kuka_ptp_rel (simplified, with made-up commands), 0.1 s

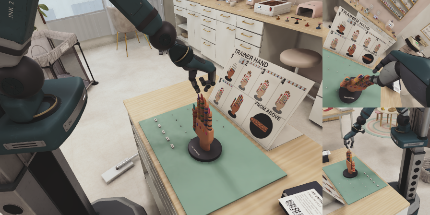R joints -11 21 123 -1 7, 556 115 295, -1 7 -100, 100 10 0, 3, tips 15 34 124, 16 60 125, 6 43 73. Torso joints 718. Base. Camera 465 -512 685, -7 81 -58, 99 0 -12

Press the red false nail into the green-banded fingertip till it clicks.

GRIP(4.2)
